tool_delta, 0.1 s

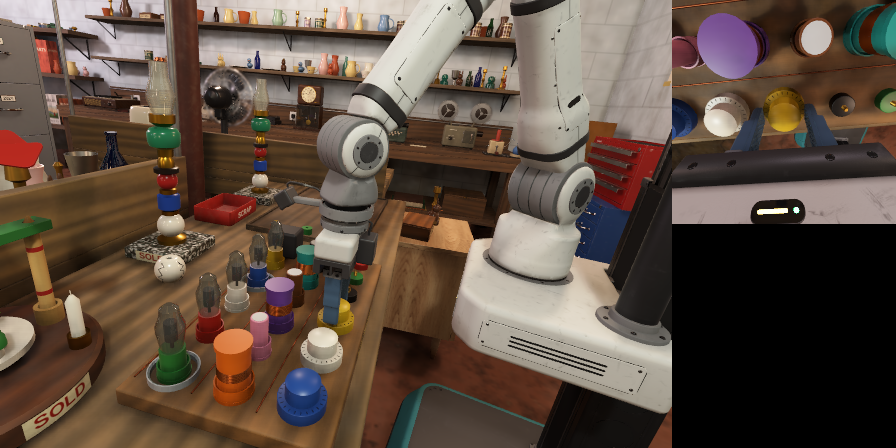R 25 280 429, 0 100 0, 25 0 97, 47. Camera 340, 3 35 94, 100 -9 0

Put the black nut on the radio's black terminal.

R499501497500500500500
